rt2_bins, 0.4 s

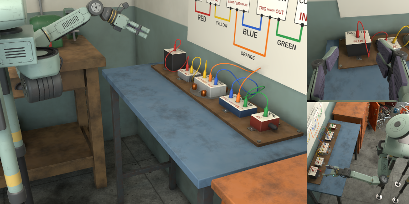R 707 417 209, 88 -7 -47, -8 -100 0, 72. Base. Camera 235 -1085 542, 30 86 -41, 94 -33 -1

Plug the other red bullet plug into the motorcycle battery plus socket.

1 128 128 128 128 128 128 102 128 128 128
